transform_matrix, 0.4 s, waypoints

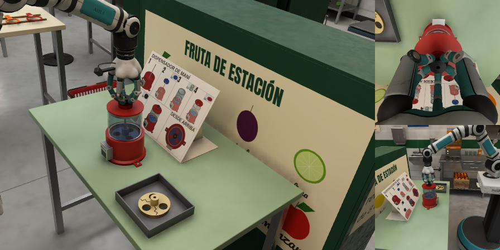R 616 197 235, 0 0 -100, 73 68 -1, 30, tips 0 -22 146, 21 -7 146, 14 20 146, -12 19 146, -20 -7 146. Camera 130 -802 843, 51 67 -54, 83 -56 9
matrix: -0.679 0.734 -0.004 0.616 0.734 0.679 -0.004 0.197 0.000 -0.006 -1.000 0.235; gripper: 0.030; thumb: 0.000 -0.022 0.146; index: 0.021 -0.007 0.146; middle: 0.014 0.020 0.146; ring: -0.012 0.019 0.146; little: -0.020 -0.007 0.146

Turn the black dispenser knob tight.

matrix: 0.113 0.994 -0.001 0.618 0.994 -0.113 0.001 0.198 0.001 -0.001 -1.000 0.236; gripper: 0.016; thumb: 0.000 0.005 0.129; index: -0.014 0.005 0.119; middle: -0.007 -0.009 0.121; ring: 0.007 -0.012 0.120; little: 0.013 0.005 0.120
